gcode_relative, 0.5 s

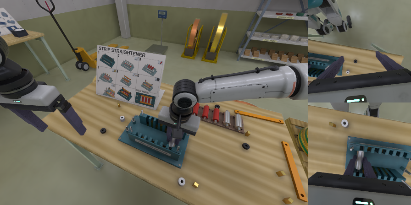R 392 -50 53, 1 0 -100, 31 95 0, 28. L 330 330 180, 0 0 -100, 0 100 0, 128. Base. Camera 151 8 518, 70 7 -72, 10 -100 0

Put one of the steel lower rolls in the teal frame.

T1 G91 G1 X-0.2 Y0.8 Z-12.4 A0.0 B0.0 C0.0 S42.9
